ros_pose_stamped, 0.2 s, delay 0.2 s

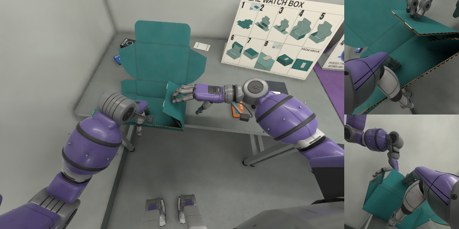R 388 -91 941, 13 56 -82, 19 79 58, 96, tips 15 -12 123, 21 104 125, 4 105 126, -13 107 121. L 370 83 878, -18 5 -98, -96 23 18, 96, tips 15 8 123, 21 -106 124, 4 -107 125, -13 -107 121. Base. Head -6 60. Camera 102 -7 1388, 50 -5 -87, -10 -99 0
right_pose: {position: {x: 0.3885, y: -0.0907, z: 0.9413}, orientation: {x: 0.110, y: 0.946, z: 0.302, w: 0.036}}
right_gripper: {position: 0.0960}
right_thumb: {thumb_x: 0.0148, thumb_y: -0.0119, thumb_z: 0.1230}
right_index: {index_x: 0.0211, index_y: 0.1038, index_z: 0.1249}
right_middle: {middle_x: 0.0045, middle_y: 0.1054, middle_z: 0.1259}
right_ring: {ring_x: -0.0125, ring_y: 0.1067, ring_z: 0.1214}
left_pose: {position: {x: 0.3700, y: 0.0825, z: 0.8781}, orientation: {x: 0.616, y: -0.783, z: -0.074, w: 0.056}}
left_gripper: {position: 0.0960}
left_thumb: {thumb_x: 0.0152, thumb_y: 0.0080, thumb_z: 0.1233}
left_index: {index_x: 0.0213, index_y: -0.1056, index_z: 0.1243}
left_middle: {middle_x: 0.0041, middle_y: -0.1067, middle_z: 0.1251}
left_ring: {ring_x: -0.0125, ring_y: -0.1067, ring_z: 0.1215}
base: {forward: 0.0000, left: 0.0000, turn_left: 0.000}
head: {pan: -0.101, tilt: 1.050}

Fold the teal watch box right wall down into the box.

right_pose: {position: {x: 0.3911, y: -0.0955, z: 0.9481}, orientation: {x: 0.109, y: 0.948, z: 0.298, w: 0.033}}
right_thumb: {thumb_x: 0.0146, thumb_y: -0.0120, thumb_z: 0.1236}
right_index: {index_x: 0.0209, index_y: 0.1058, index_z: 0.1239}
right_middle: {middle_x: 0.0035, middle_y: 0.1035, middle_z: 0.1259}
right_ring: {ring_x: -0.0124, ring_y: 0.1064, ring_z: 0.1211}
left_pose: {position: {x: 0.3687, y: 0.0833, z: 0.8729}, orientation: {x: 0.615, y: -0.781, z: -0.084, w: 0.065}}
left_thumb: {thumb_x: 0.0162, thumb_y: 0.0080, thumb_z: 0.1233}
left_index: {index_x: 0.0212, index_y: -0.1053, index_z: 0.1246}
left_middle: {middle_x: 0.0031, middle_y: -0.1077, middle_z: 0.1263}
left_ring: {ring_x: -0.0125, ring_y: -0.1065, ring_z: 0.1215}
